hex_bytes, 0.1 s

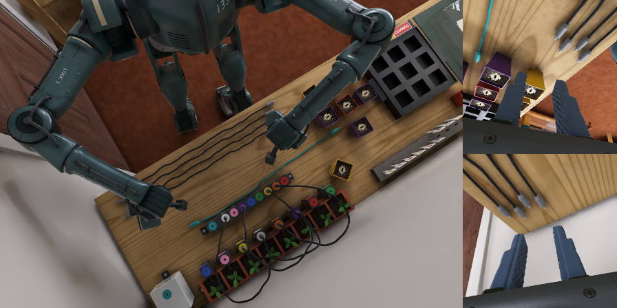R -240 881 -26, -42 90 -11, 24 0 -97, 30. L 191 872 218, 27 91 32, -76 0 65, 30. Base. Camera 1040, 2 99 15, 100 -2 0

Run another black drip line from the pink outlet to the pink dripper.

7C07FA8A77AD745780BAC82284589584373F86FBAC800800800
